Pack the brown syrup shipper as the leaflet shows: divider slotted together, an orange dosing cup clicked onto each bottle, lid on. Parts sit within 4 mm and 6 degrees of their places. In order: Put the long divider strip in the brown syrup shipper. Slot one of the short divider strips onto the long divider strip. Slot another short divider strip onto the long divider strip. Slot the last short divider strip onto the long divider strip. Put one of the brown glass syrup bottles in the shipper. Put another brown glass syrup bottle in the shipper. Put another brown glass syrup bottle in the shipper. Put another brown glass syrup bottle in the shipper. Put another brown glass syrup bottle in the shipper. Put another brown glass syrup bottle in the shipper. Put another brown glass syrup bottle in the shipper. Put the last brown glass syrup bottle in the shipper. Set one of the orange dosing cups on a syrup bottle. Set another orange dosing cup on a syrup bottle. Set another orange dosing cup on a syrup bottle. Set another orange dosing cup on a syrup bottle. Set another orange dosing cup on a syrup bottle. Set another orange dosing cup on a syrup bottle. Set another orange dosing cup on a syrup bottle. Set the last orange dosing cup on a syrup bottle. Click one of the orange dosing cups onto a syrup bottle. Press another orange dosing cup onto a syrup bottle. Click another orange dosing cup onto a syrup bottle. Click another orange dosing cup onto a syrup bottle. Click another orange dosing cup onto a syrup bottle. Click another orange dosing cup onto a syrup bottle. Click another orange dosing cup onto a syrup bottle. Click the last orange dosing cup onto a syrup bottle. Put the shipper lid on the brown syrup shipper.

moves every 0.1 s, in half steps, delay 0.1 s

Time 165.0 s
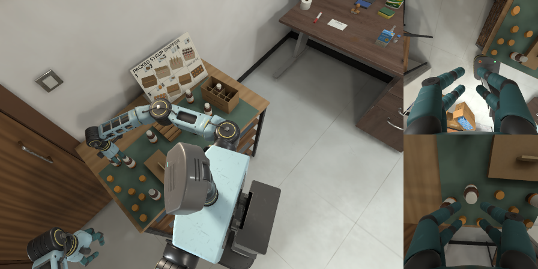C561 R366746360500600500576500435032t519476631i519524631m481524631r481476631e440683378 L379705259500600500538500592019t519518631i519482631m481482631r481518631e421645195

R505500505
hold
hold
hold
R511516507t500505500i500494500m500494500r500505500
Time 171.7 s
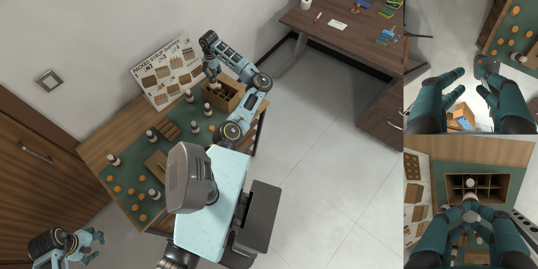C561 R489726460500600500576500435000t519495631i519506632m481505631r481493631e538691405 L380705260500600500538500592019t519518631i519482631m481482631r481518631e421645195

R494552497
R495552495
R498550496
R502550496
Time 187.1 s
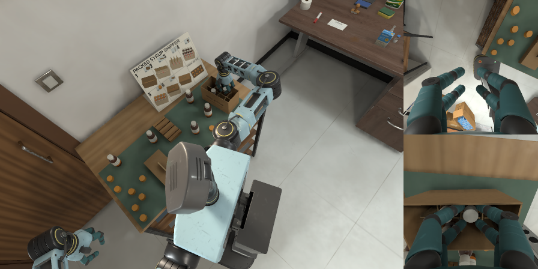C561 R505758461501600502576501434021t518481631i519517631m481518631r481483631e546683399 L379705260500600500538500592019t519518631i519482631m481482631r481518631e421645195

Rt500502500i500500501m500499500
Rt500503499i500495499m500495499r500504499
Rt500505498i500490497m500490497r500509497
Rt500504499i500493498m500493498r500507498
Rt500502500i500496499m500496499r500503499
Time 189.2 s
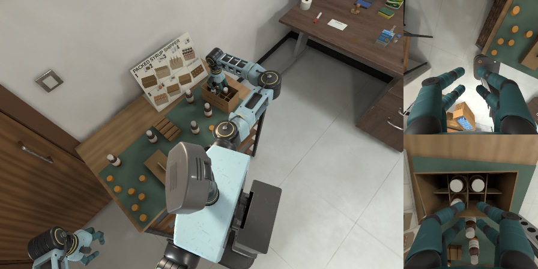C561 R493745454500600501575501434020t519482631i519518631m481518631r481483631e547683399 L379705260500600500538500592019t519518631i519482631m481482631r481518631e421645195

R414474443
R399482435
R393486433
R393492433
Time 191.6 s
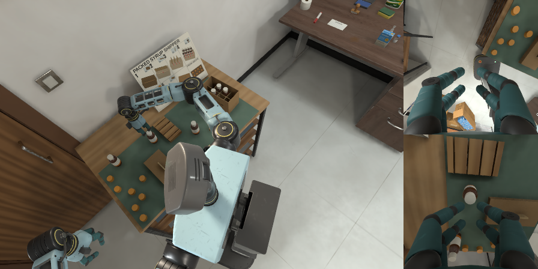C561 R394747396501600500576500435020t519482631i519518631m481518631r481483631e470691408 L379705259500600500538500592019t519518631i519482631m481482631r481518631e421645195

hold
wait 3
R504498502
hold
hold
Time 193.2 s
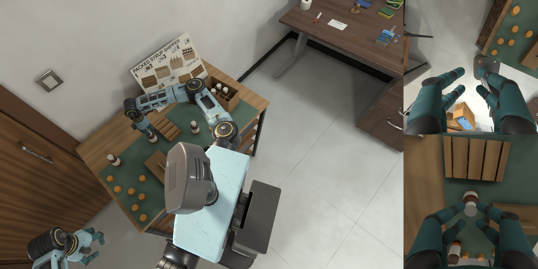C561 R397756399500600500576500435013t519486631i519515631m481515631r481485631e473695409 L379705259500600500538500592019t519518631i519482631m481482631r481518631e421645195

R502518498t500505500i500494500m500495500r500505500
Rt500505500i500494500m500495500r500505500
Rt500505500m500495500r500505500
Rt500505500i500494500m500495500r500505500
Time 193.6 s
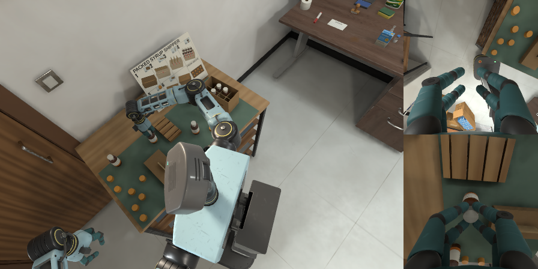C561 R396759399500600500576500435003t519490631i519509631m481510631r481490631e473696409 L379705259500600500538500592019t519518631i519482631m481482631r481518631e421645195

Rt500505500m500494500r500505500
Rt500504498i500493497m500493497r500507497
Rt500509496i500486493m500487494r500513494
Rt500509496i500485493m500487494r500514494
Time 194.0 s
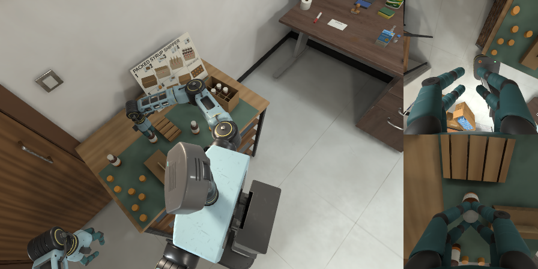C561 R397759399500600500576500435000t519493631i519507632m481507631r481493631e473695409 L379705259500600500538500592019t519518631i519482631m481482631r481518631e421645195

Rr500513494
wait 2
R504494500
R510472503
R519448508
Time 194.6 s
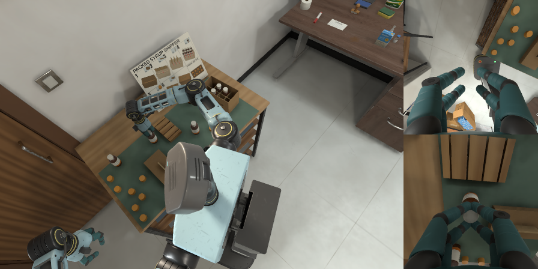C561 R397759399500600500576500435000t519494631i519506632m481506631r481494631e473695409 L379705259500600500538500592019t519518631i519482631m481482631r481518631e421645195

R545430524m500488494
R574426537t500509495i500485492m500486493r500514493
R597432550t500510495i500483491m500485492r500515492
R608444555t500511494i500482490m500483491r500517491
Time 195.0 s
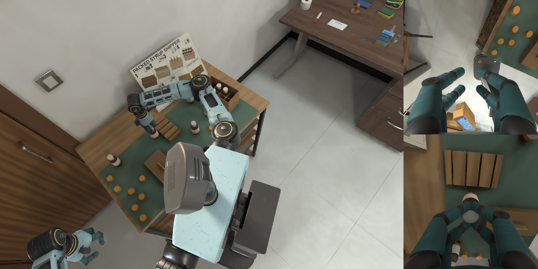C561 R403748402499600500576501435000t519494631i519506632m481506631r481494631e480692412 L379705259500600500538500592019t519518631i519482631m481482631r481518631e421645195

R612454560t499511495i500482491
R612458560
R614462560
R614464560
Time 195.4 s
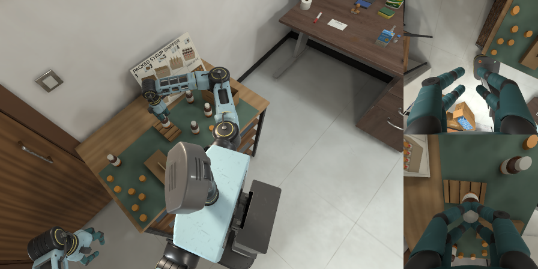C561 R425739414499600500576501435000t519495631i519506631m481506631r481494631e505687416 L380705260500600500538500592019t519518631i519482631m481482631r481518631e421645195

R616468560
R616470560
R618472561
R618472561
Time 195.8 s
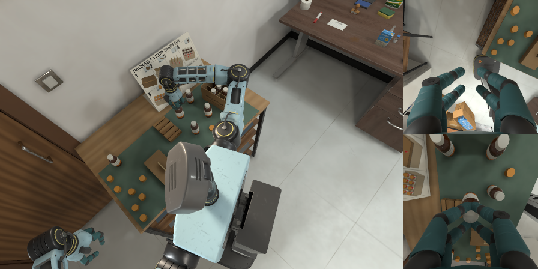C561 R443734424499600500576501435000t519495631i519506631m481506631r481494631e520685413 L380705260500600500538500592019t519518631i519482631m481482631r481518631e421645195

R616472560e580496467
R616474560e573502464
R616476558
R616478560
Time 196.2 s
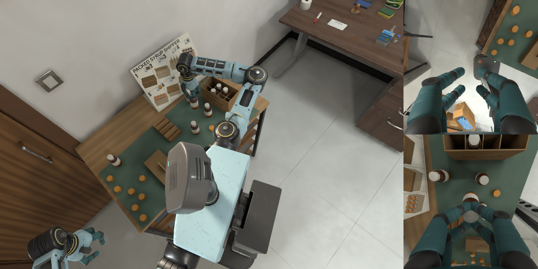C561 R464729435499600500576501435000t519495631i519506631m481506631r481494631e535684407 L380705260500600500538500592019t519518631i519482631m481482631r481518631e421645195

R618478561
R614482558
R603486551
R588494543e525502479
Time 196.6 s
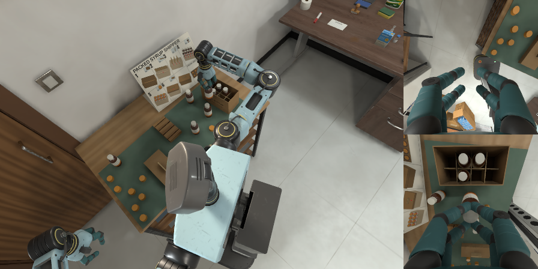C561 R484726446499600500576501435000t519495631i519506631m481506631r481494631e545683400 L380705260500600500538500592019t519518631i519482631m481482631r481518631e421645195

R563500532e516504486
R540506519e507504495
R521506509
hold
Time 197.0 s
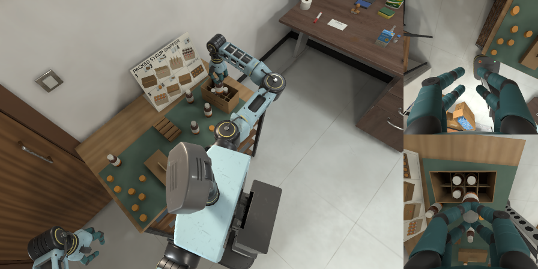C561 R497726452499600499576500435000t519495631i519506631m481506631r481494631e549684397 L380705260500600500538500592019t519518631i519482631m481482631r481518631e421645195

hold
hold
hold
hold
R501496494
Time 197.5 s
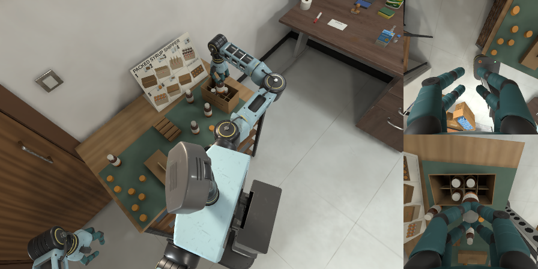C561 R498727453499600500576500435000t519495631i519506631m481506631r481494631e549684397 L380705260500600500538500592019t519518631i519482631m481482631r481518631e421645195

hold
hold
R500496496
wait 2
R500518496500502498500
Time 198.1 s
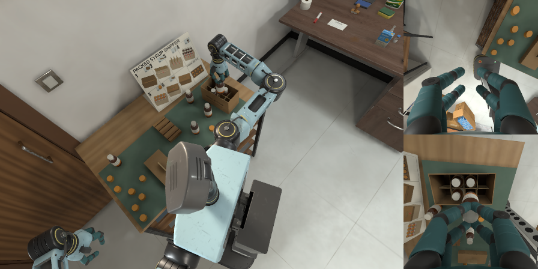C561 R498727452500600500576500435000t519495631i519506631m481506631r481494631e549684396 L380705260500600500538500592019t519518631i519482631m481482631r481518631e421645195

R497538494
R497552494
R497550494500500500500
R500548496
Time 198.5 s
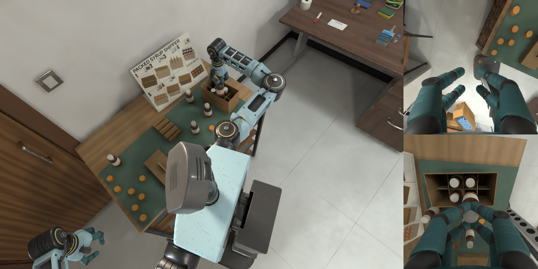C561 R497734452501600500575499434000t519495631i519506632m481506631r481494631e549683396 L379705260500600500538500592019t519518631i519482631m481482631r481518631e421645195

R502548496
R506560499498500502500e500512502
R506570501498500504500
R506570501498500504500
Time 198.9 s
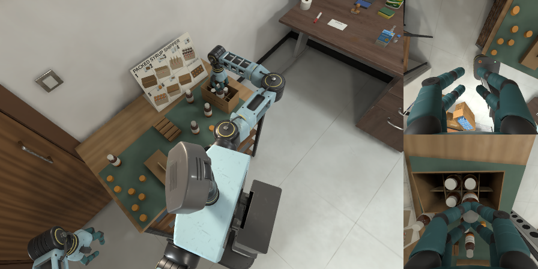C561 R497743452501600499576499435000t519495631i519506632m481506631r481494631e549684396 L380705260500600500538500592019t519518631i519482631m481482631r481518631e421645195

R504562500
R502548498
R502534496
R502518496
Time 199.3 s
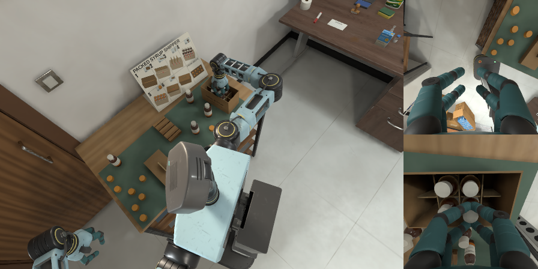C561 R498756453499600497576499435000t519495631i519506632m481506631r481494631e548685398 L379705260500600500538500592019t519518631i519482631m481482631r481518631e421645195

R502506496
hold
Rm500484492
Rt500505497i500489494m500491495r500510495
